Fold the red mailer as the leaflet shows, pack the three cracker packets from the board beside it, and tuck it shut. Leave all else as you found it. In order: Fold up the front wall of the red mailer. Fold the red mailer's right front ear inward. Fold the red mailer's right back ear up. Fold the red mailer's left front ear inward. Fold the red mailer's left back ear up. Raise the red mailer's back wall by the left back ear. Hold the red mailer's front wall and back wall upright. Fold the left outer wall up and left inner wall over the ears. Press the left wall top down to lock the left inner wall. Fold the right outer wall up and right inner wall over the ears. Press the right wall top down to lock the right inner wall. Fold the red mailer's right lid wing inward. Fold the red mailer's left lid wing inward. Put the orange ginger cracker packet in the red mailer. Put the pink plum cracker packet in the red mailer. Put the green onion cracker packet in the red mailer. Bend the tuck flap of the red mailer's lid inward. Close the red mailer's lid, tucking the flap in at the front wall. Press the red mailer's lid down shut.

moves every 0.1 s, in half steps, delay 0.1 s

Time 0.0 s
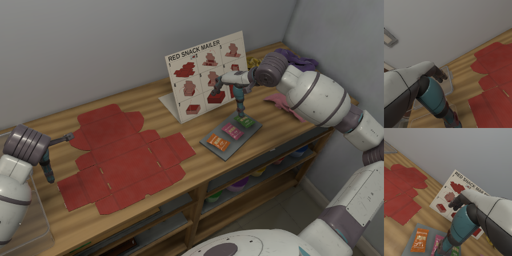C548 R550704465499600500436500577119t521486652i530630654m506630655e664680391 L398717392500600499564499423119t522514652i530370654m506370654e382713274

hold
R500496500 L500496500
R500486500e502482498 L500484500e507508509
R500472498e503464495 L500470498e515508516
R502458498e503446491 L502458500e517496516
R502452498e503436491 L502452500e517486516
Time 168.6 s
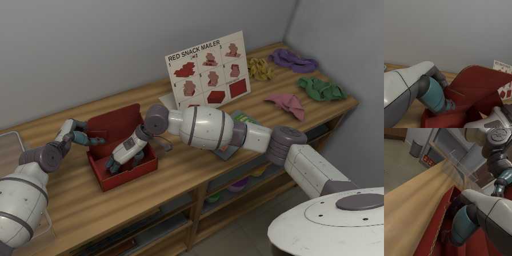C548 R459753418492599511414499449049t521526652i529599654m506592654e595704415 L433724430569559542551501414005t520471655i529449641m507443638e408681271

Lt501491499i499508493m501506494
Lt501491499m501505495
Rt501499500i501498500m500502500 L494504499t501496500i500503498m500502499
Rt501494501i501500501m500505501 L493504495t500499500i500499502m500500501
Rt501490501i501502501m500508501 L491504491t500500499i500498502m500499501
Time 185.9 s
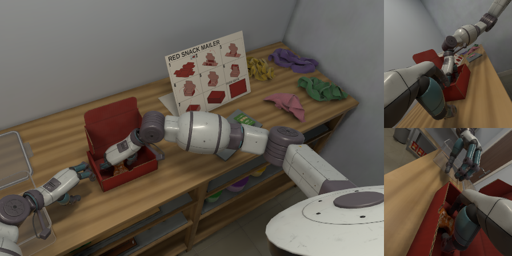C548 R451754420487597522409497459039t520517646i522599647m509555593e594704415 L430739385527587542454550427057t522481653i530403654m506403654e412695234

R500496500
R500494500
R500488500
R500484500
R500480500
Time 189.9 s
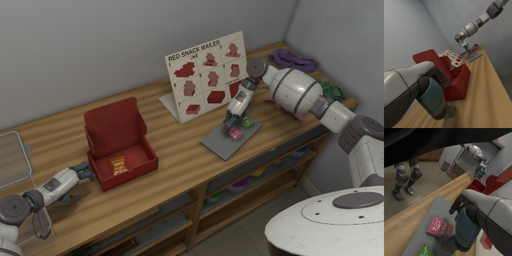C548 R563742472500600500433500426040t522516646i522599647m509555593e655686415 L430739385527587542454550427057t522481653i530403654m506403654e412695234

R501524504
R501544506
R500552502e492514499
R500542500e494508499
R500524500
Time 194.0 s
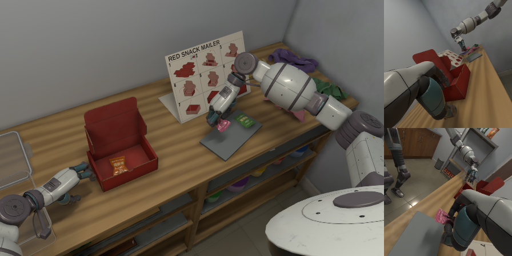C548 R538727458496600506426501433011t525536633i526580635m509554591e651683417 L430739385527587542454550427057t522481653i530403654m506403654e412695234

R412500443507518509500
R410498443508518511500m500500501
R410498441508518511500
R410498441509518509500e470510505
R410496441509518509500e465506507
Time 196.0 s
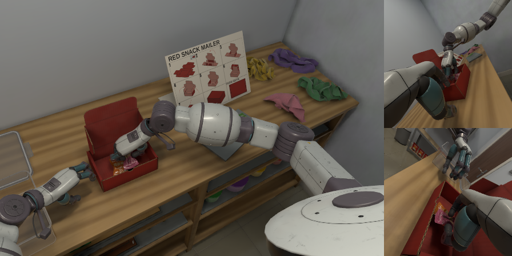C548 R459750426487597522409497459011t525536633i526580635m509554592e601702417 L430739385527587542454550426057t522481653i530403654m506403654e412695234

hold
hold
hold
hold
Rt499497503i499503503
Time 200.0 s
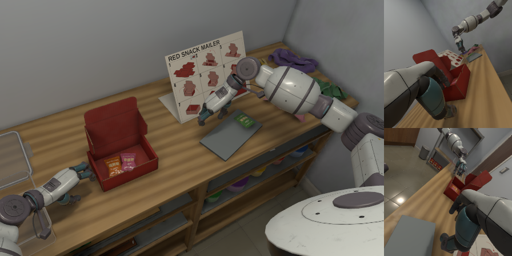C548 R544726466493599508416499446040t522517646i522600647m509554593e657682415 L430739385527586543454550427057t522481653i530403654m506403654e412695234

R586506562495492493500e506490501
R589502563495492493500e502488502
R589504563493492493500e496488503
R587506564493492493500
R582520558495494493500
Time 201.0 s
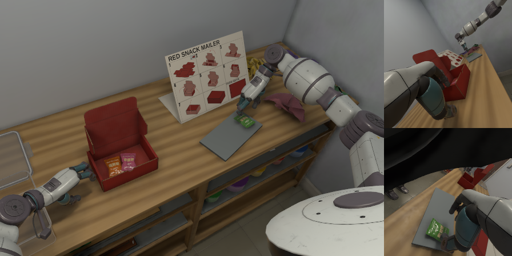C548 R578741490500600499422499437040t522517646i522600647m509554593e654683416 L430739385527587542454550426057t522481653i530403654m506403654e412695234

hold
hold
R501522504500502500500
R501544508500504500500
R501552506500504500500
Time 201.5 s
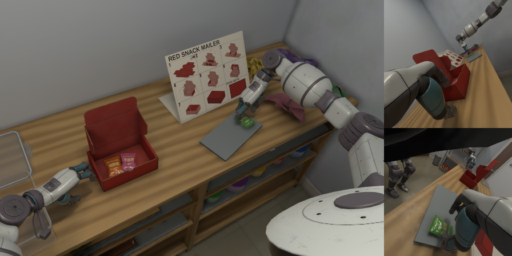C548 R578745490500600500422500438040t522517646i522600647m509554593e653685416 L430739385527586542454550427057t522481653i530403654m506403654e412695234

R500542502
R500524500
hold
hold
hold
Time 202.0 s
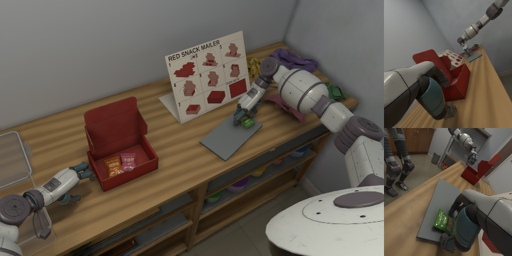C548 R578752491500600500421500439040t522517646i522600647m509554593e652688416 L430739385527587542454550427057t522481653i530403654m506403654e412695234

R500508500t501501497i501498497
R500514500t502505491i502494491
R500520500t502508488i503492489
R500522500t502510490i502491491
R500516500t501511495i502490496
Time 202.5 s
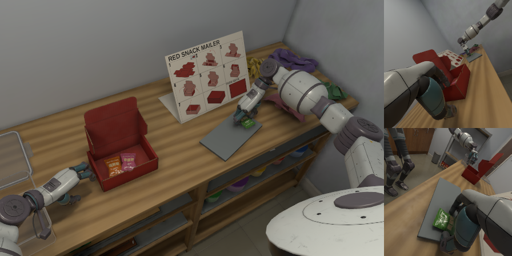C548 R578755491500600500421500439030t524523636i524593637m509554593e651689416 L430739385527587542454550427057t522481653i530403654m506403654e412695234

R500512500t500499501i500499500
Rt500500499i500498499m500500498
Rt500502499i500497499m500499496
Rt501505498i501494499
Rm500500496
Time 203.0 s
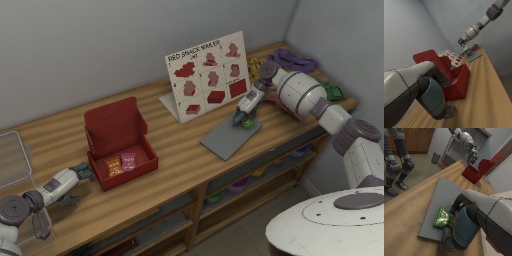C548 R578756491500600500421500439023t524528633i525589634m509554590e651689416 L429739385527586542454550427057t522481653i530403654m506403654e412695234

Rm500500496
R502502502t500503500i500496500m500500496
R502488502m500500496
R500468502t500503500i501496500m500500496
R498436500t500504499i501496499m500500496e515470504
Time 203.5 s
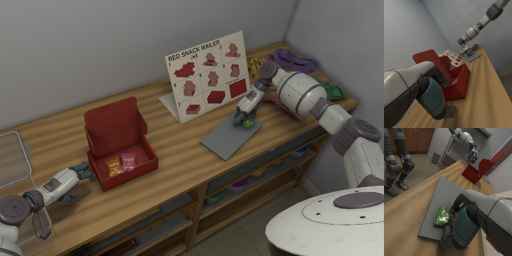C548 R578754491500600500421500439014t525534633i526582634m509554583e652689416 L430739385527587542454550427057t522481653i530403654m506403654e412695234

R498414498m500500496e517460505
R493402495t500502500i500498501m500501497
R482408487i500500501m500502499
R462424474t499500501m500501502
R446446464m500500504
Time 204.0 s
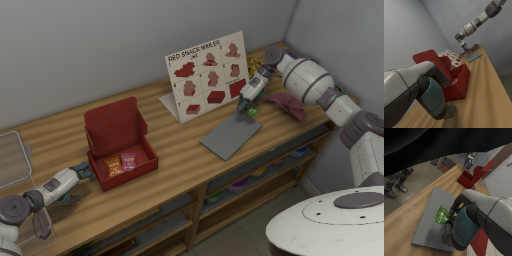C548 R576733489500600501421500439011t525536633i526580634m509555580e655680417 L430739385527586542454550427057t522481653i530403654m506403654e412695234

R457470472m500499505
Rm500500505
Rm500500505
Ri499500501m500500504
Rm500500503
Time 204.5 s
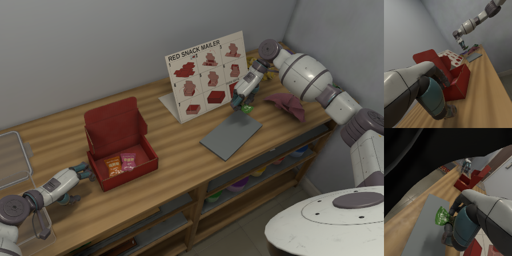C548 R569727484500600500421500439012t524536633i526581634m509554587e655680417 L430739385527587542454550427057t522481653i530403654m506403654e412695234

Rm500500502
Ri500499500m500500502
R477498483502502502500e508496499
R445498458505506503500e515502494
R422498439507508505500m500500501e513508494
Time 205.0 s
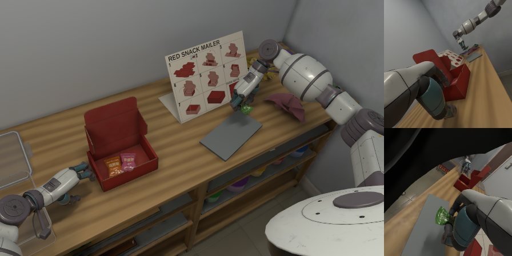C548 R566727482499600501420500440012t524536633i526581636m509554590e656680416 L430739385527587542454550426057t522481653i530403654m506403654e412695234

R413498434507508505500e507512495
R411498435507506507500e502510498
R411498435505506507500
R413498436507508507500
R413498434507508507500
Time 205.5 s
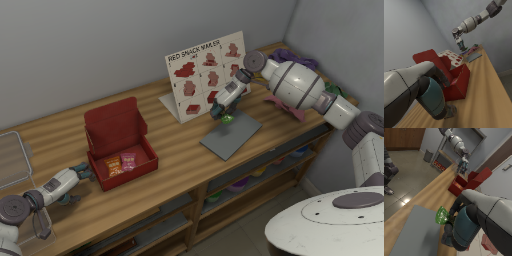C548 R543727466496600507416500445012t524536633i526581636m509554591e656683416 L429739385527587542454550427057t522481653i530403654m506403654e412695234

R413498434507508507500m500500501e482510503
R411496435505508507500e479508505
R411498437505508507500e473508506
R413500436507506507500e467512507
R413496436507506507500e465512507
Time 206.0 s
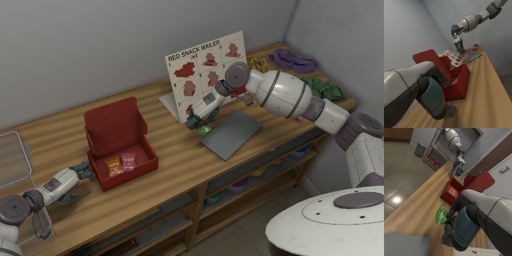C548 R520726450492599514412499452012t524536633i526581636m509554592e649685418 L430739385527587542454550427057t522481653i530403654m506403654e412695234

R413498434507508507500e459514508
R413498436507508507500e453514509
R411496437507508507500e449512508
R410500439505506505500e439514509
R408502443503504506500e429514509
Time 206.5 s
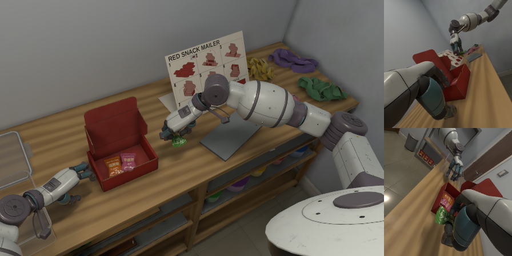C548 R497725434488597521409498458012t524536633i526581636m509554592e635688420 L430739385527587542454550427057t522481653i530403654m506403654e412695234

R405506450e418514507
R404504454502500502500
R402506456
R402512456
R407524474
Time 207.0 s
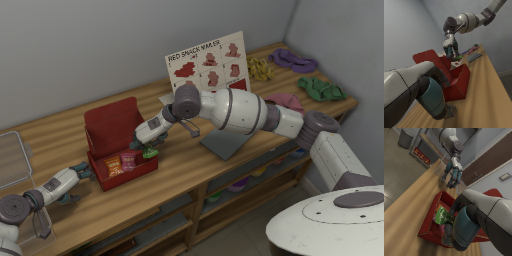C548 R472727421487597522409497459012t524536633i526581636m509554592e611692421 L430739385527587542454550426057t522481653i530403654m506403654e412695234

R415544499e422516490
R434566520
R460580526
R483580521
R498568510
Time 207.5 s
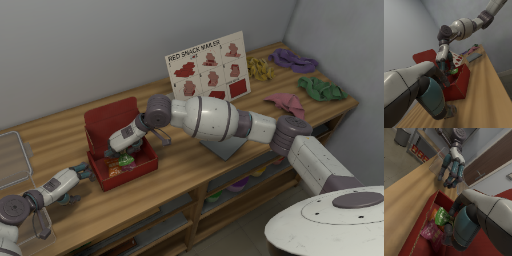C548 R455741423488597522409498459012t524536633i526581636m509554592e597698418 L429739385527587542454550426057t522481653i530403654m506403654e412695234

R503544504
hold
hold
hold
Rt500500501
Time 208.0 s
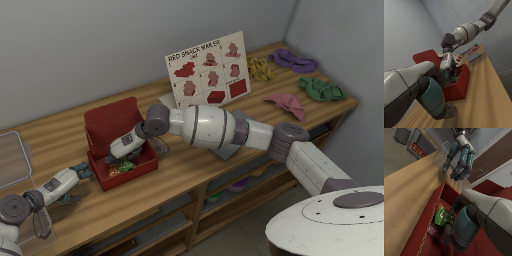C548 R455749423487597522409497459012t524536633i526581636m509554592e597701417 L430739385527587542454550427057t522481653i530403654m506403654e412695234

Rt500495505i499505504
Rt498487510i498510507m500500501
Rt497484510i496518511
Rt498486508
Rt499492504
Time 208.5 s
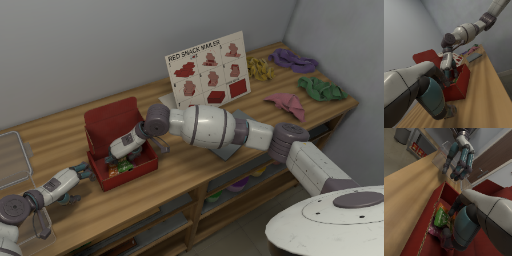C548 R455749423487597522409497459032t522522643i523594645m509554592e597701417 L430739385527587542454550427057t522481653i530403654m506403654e412695234

hold
Ri500501500
R500498500
R500496500
R500492500t500499500
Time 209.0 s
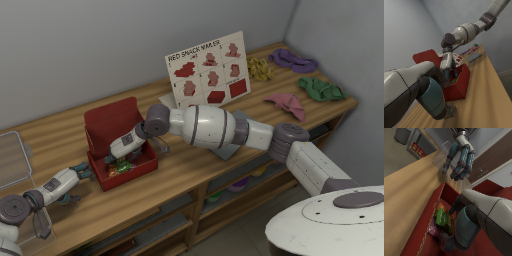C548 R455748423487597522409497459040t521517646i522600647m509554593e597701417 L430739385527587542454550427057t522481653i530403654m506403654e412695234

R500488500
R500484500
R500478500
R500470500e499480508
R500458500
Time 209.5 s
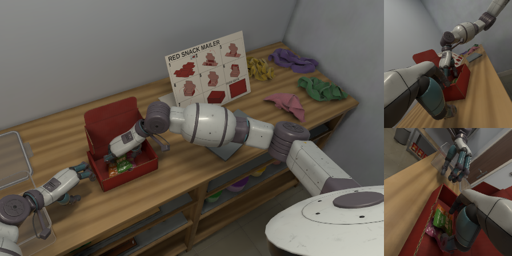C548 R455744423487597522409497459041t522516646i522600647m509554593e597699418 L430739385527587542454550427057t522481653i530403654m506403654e412695234

R505446495
R520434485496502499500
R533428479494504499500
R545430477493508497500
R546442481493508497500e538472512
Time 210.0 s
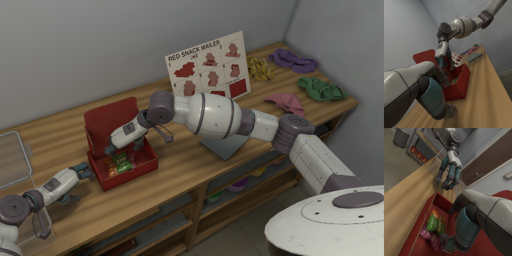C548 R460729420488597520408496461041t521516646i522600647m509554593e602692421 L429739385527586542454550427057t522481653i530403654m506403654e412695234

R529466489
R510490498
R498504500498500498500
hold
R500500500i500501501
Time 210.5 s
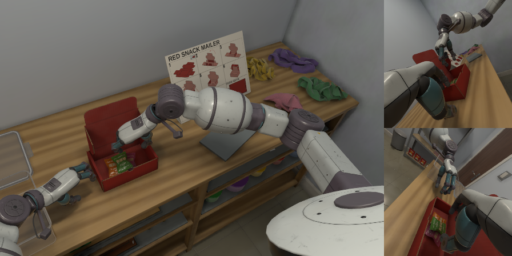C548 R465723418489598518407497464041t521516646i522600647m509554593e605690422 L430739385527587542454550426057t522481653i530403654m506403654e412695234

Rt501496503i501506504m499500508
Rt501486506i503516507m498510532
Rt500478506i505522506m497541555
Rt500478504i506519503m498567552
Rt497484500i505510501m499560530
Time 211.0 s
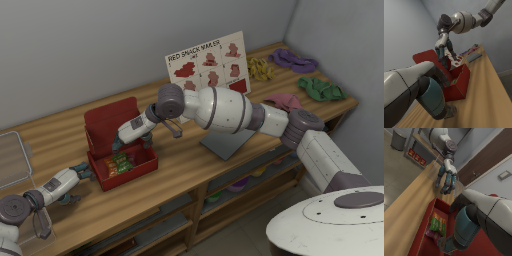C548 R465723418489598518407497464078t522499652i525620655m506574638e605690422 L430739385527587542454550427057t522481653i530403654m506403654e412695234

Rt500491499i504507499m501535509
Rt500496499m500518500
Ri501503499
R500498500t500502501i500499501m500501499
R497482494498512502500t500506501i500494501m500493499
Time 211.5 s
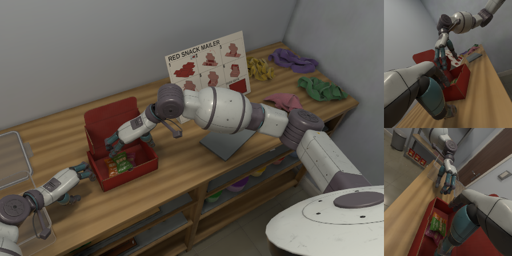C548 R465723418489598518407497464119t521486652i530630654m506629655e605690422 L430739385527587542454550427057t522481653i530403654m506403654e412695234

R495458491497528507500t500509502i500491501m500489500
R494444487497536507500t500511501i500490500m500489500
R494440487497538507500t500511500m500489500
R492444489497536507500i500494499m500489500
R491446491495536507500i500493500m500489500e491482505
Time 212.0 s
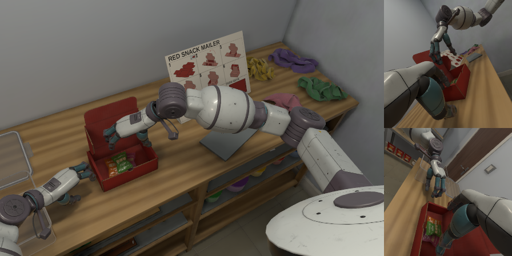C548 R464711415489598518401491489094t521501656i530616655m506613654e605687423 L430739385527586542454550427057t522481653i530403654m506403654e412695234

R489450496495538507500t500501498i500490500m500489500 L509502505
R488452500497538509500t500505500i500489500m500489500 L520504511
R486454502497536509500t500508500i500489500m500490500 L526506514
R485458506497536507500t500511500i500489500m500495500 L524506514
R484462513497538507500t500511500i500495500m500496500 L516502510
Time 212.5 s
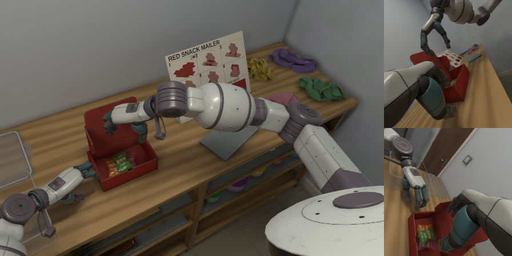C548 R461699415488598517404485523071t522508653i530601655m506597655e599683423 L434740387527587542454550426057t522481653i530403654m506403654e412697236

R482466515499538508500t500511500i500495500
R480466515499536508500t500504500i500497500m500497500e465486497
R480466515499536506500t500499500i500499500m500499500e459482496
R481466519497538507500t500501500i500499500e459482496
R481470519497538509500t500504500i500499500m500501500
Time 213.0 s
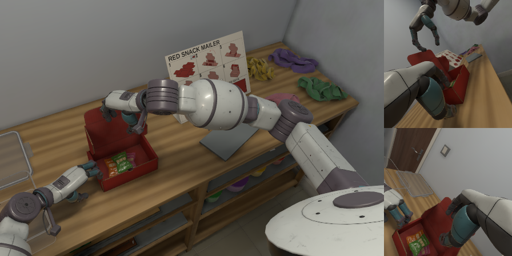C548 R456689419488597519418480554057t522517653i530595655m506594655e590680422 L435740388527587542454550427057t522481653i530403654m506403654e412697236

R481468519499536508500t500510499i500493499m500498499
R481466519499536506500t500501500i500499500m500501500
R478468526499538506500t500501500
R472472531499536506500
R463486546499524504500e456482489
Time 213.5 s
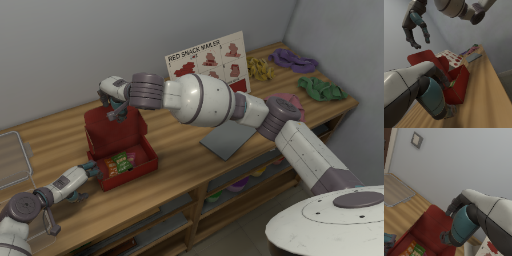C548 R450680426487597520445476580052t522522653i530594655m506594654e577677420 L435740388527587542454550426057t522481653i530403654m506403654e412697236

R457502563500512502500e470484492
R469510551
R488508524
hold
hold
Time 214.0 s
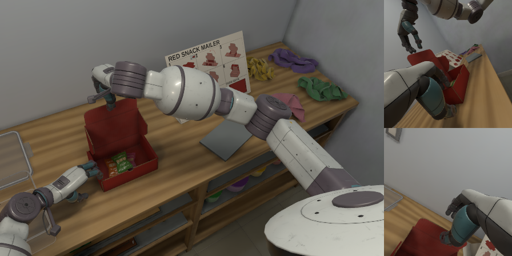C548 R444681435488597521450476583052t522522653i530594655m506595655e572674419 L435741388527587542454550426057t522481653i530403654m506403654e412697236

hold
hold
hold
R500502500
hold
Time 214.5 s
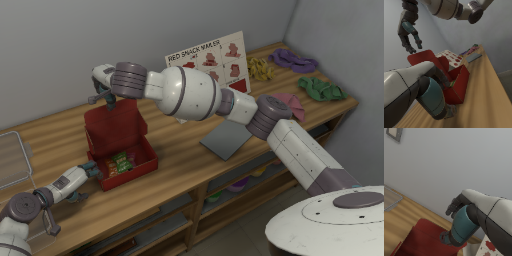C548 R444681435487597521450476583052t522522653i530594655m506595655e573675419 L435741388527587542454550426057t522481653i530403654m506403654e412697236

hold
hold
hold
R498524500 L500512500
R500548500 L500522500
R500564500 L500528500e502506502
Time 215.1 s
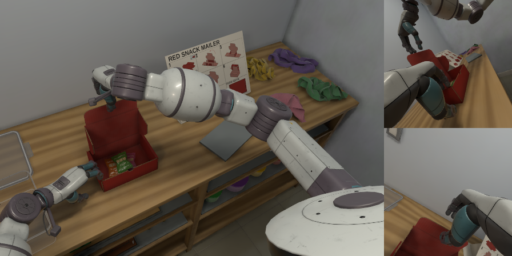C548 R444686435488597521450476583052t522522653i530594655m506595655e573677418 L435743388527587542454550427058t522481653i530403655m506403654e413698237

R500554502 L498524502
R500536502 L498524500
R498516502 L500522502
Li500505500
Li500507500
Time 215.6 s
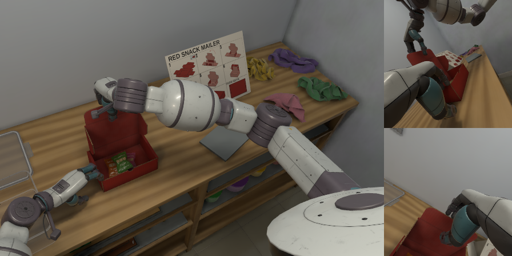C548 R444693435487597521450475583052t522522653i530594655m506595655e574682418 L435744387528585544455552428060t522481653i530399654m506403654e413699236

hold
Li499508500
R499502506 Li499509500
hold
R497502507 Li500510500
Li500510500
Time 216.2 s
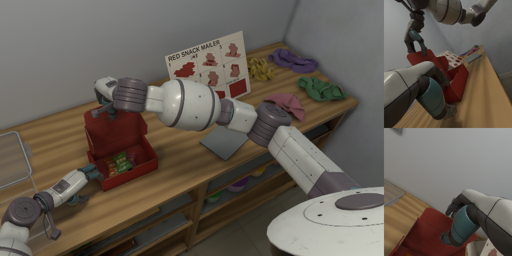C548 R444693435487597521450475583052t522522653i530594655m506595655e575682418 L435744388528585544455553428059t522481653i530400654m506403654e413699236

Li500511500
hold
Rt502516501i500493501m499492502 Li499512500
Rt502520499i501484497m500485495
Rt503524496i502484497m500485495 Li499512499
R498502502t503526493i501485496m501485494 Li500512499
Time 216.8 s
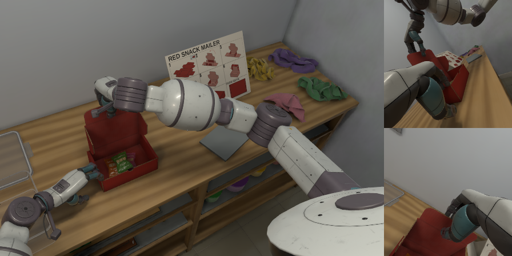C548 R444693435487597521450475583021t524540653i531580653m506581651e575682418 L435743388528585545455553428058t522481653i530401655m506403654e413699236

Rt503523494i500485495m501486494 Li500513499
Rt503519495i499486494m501487493
Rt503518494i499486494m500487492
Rt502521492i499486494 Li500513499
Rt502523489m500487493
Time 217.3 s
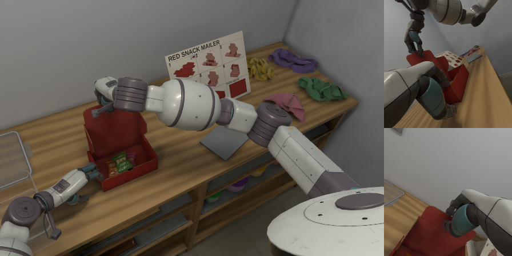C548 R444693435487597521449476583000t525555650i531572651m505573648e575682418 L435743388528585545455553428058t522481653i530402655m506403654e413699236

Rt502526486 Li500514498
Rt502526485i498486493
hold
Li499514498
Li499514498
hold
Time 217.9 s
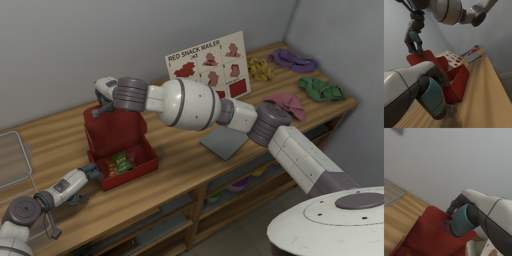C548 R444693435487597521449476583000t525556649i530573650m505574648e575682418 L435743388528585545455553428058t522481653i530402655m506403654e413699236

R496502503 Li500515498
hold
Li500515499
hold
hold
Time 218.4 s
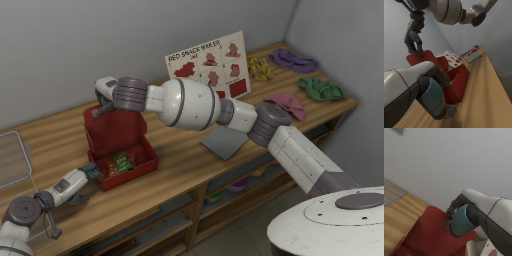C548 R444693435487597521449476583000t525556649i530573650m505574648e575682418 L435743388528585545455553428058t522481653i530403655m506403654e413699236

R503504491513502508500
R509506482525502516500e529516506
R513510480531502519500
R510510484531502519500
R503512491531500519500 Li500515498
